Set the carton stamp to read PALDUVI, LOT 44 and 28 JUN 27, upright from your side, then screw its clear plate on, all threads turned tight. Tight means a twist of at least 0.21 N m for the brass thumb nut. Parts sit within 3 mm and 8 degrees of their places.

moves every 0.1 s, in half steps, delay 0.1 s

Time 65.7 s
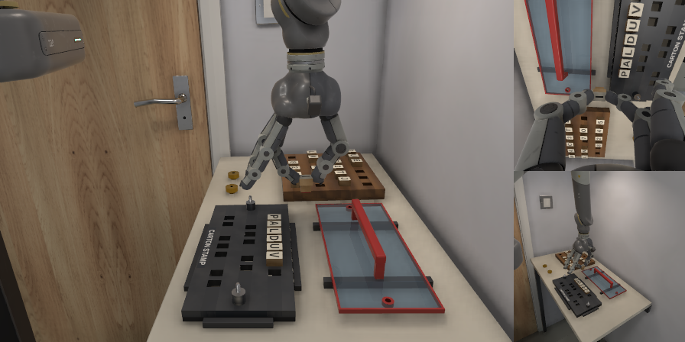C521 R518564407501600500400501503018t500478675i530603673m500520677r470598676e481406381

R456508378500502502500
R457514386
R463522398
R471528425
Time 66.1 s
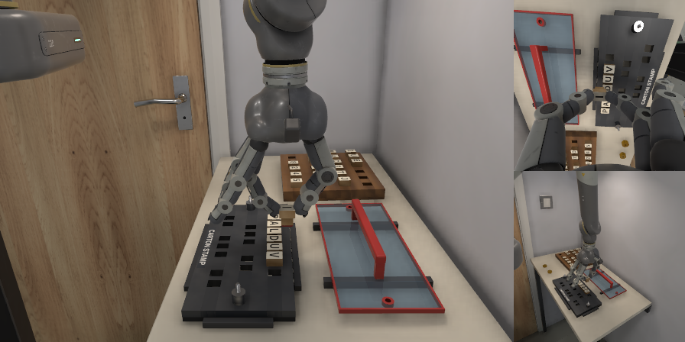C521 R508566380500600501400500504018t500478675i530603673m500520677r470598676e476404366

R482530453
R493530476
R498526494
R500514500
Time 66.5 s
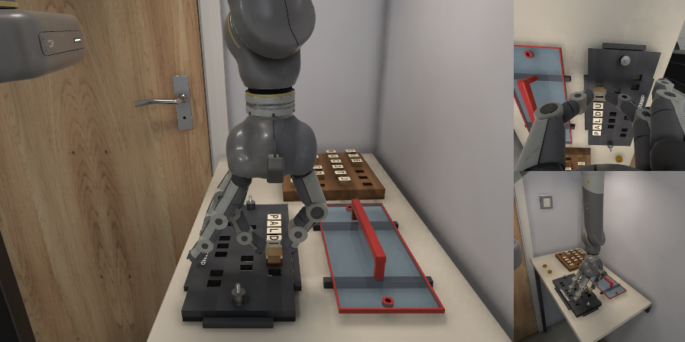C521 R504572368500600501400500504018t500478675i530603673m500520677r470598676e477408359

hold
R500500500
hold
hold
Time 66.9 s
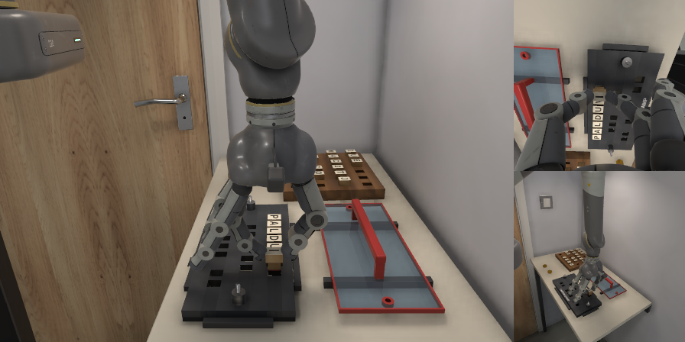C521 R504574368500600500400500504018t500478675i530603673m500520677r470598676e479410360

R500502500
R498504500
R500508500
R500508500
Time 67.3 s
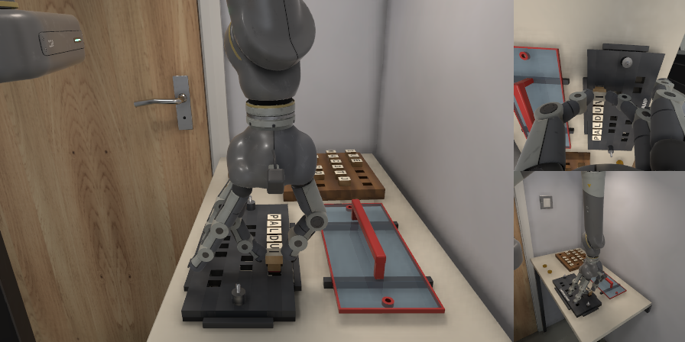C521 R504575368500600500400500504018t500478675i530603673m500520677r470598676e479410361

R500508500
R500508500
hold
hold
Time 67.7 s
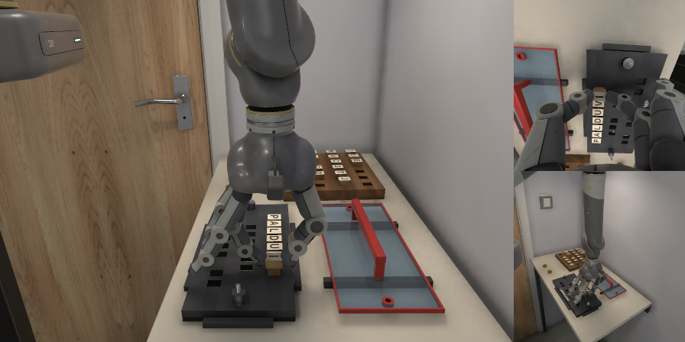C521 R504577368500600500400500504018t500478675i530603673m500520677r470598676e481412361

hold
R500506500
R500512500t500511496i500504498m500483494
R500512500t500504499i500501499m500494498
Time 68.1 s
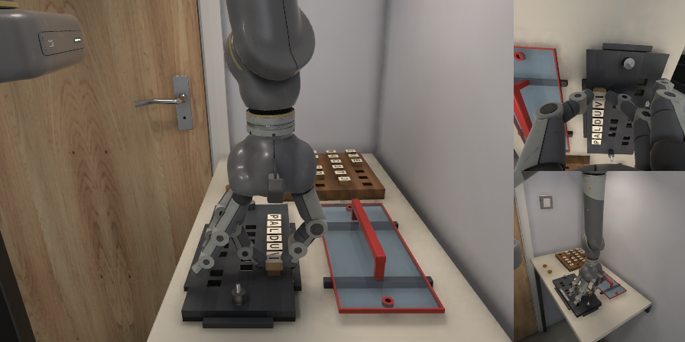C521 R504578368500600500400500504018t500478675i530603673m500520677r470598676e481412361

R500508500t500499500i500501500m500501500
Rt500498500i500499501m500502500
Rt500497500i500496503m500502500
R500492500
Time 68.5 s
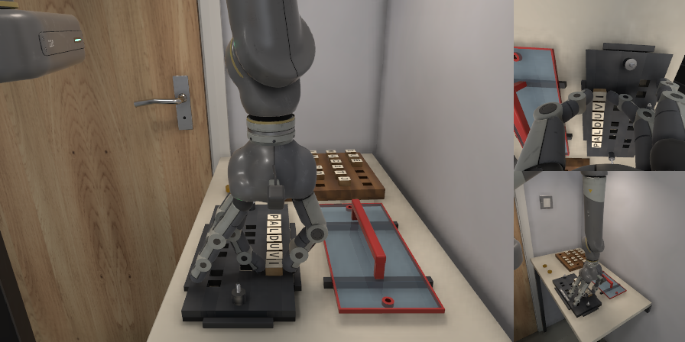C521 R504579368500600500400500504023t500476676i530604673m500522678r470598676e483414362

R500480502t500496500i500502499m500503500r500503498
R503468518t500494500i500509494m500505500r500514491
R506462538i500517489m500505500r500520487
R511462573t500496500i500512491m500504500r500519487
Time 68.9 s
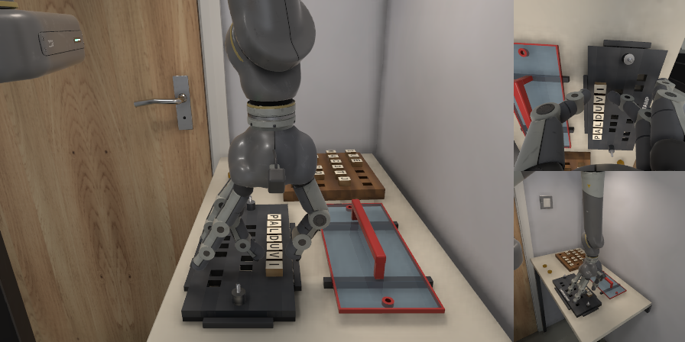C521 R505573372500600500400500504033t500471676i530606672m500527678r470609669e479409364

R515466601i500516487r500514490
R521474619r500508493
R522482627i500511491r500505496e508492588
R522490631i500507494e510502591
